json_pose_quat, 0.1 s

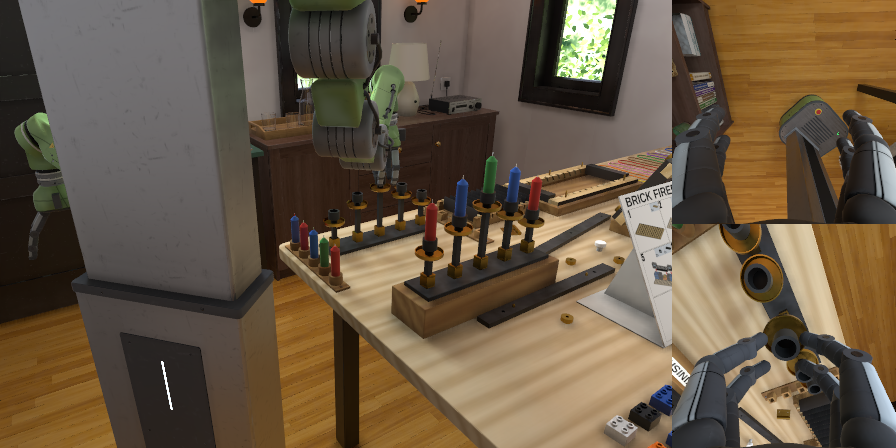R 608 -174 185, 0 -1 -100, 92 40 0, 35, tips 19 -25 146, 18 25 146, -18 24 147, -18 -25 146. L 129 464 127, 0 0 -100, 70 -71 0, 126, tips 18 74 147, 18 -74 147, -18 -74 147, -18 74 147. Base. Camera -651 -423 599, 88 27 -40, 29 -96 -2
{"right": {"position": [0.608, -0.174, 0.185], "rotation": [0.002, 0.549, 0.836, -0.002], "gripper": 0.035, "thumb": [0.019, -0.025, 0.146], "index": [0.018, 0.025, 0.146], "middle": [-0.018, 0.024, 0.147], "ring": [-0.018, -0.025, 0.146]}, "left": {"position": [0.129, 0.464, 0.127], "rotation": [0.000, -0.926, -0.378, 0.001], "gripper": 0.126, "thumb": [0.018, 0.074, 0.147], "index": [0.018, -0.074, 0.147], "middle": [-0.018, -0.074, 0.147], "ring": [-0.018, 0.074, 0.147]}, "base": [0.000, 0.000, 0.000]}

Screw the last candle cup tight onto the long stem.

{"right": {"position": [0.610, -0.168, 0.185], "rotation": [0.002, 0.313, 0.950, 0.000], "gripper": 0.034, "thumb": [0.019, -0.026, 0.146], "middle": [-0.018, 0.025, 0.147]}}
